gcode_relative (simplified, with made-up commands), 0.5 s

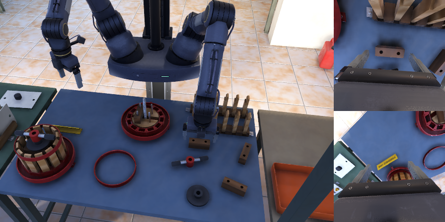R 393 -310 247, -1 0 -100, 57 82 0, 100. L 515 222 61, -17 2 -99, 8 100 0, 110. Base. Camera 1242 119 931, -71 -3 -70, -5 100 0

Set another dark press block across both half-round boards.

T2 G91 G1 X-0.3 Y0.6 Z-36.6 A-0.2 B-0.2 C0.0 S70.0
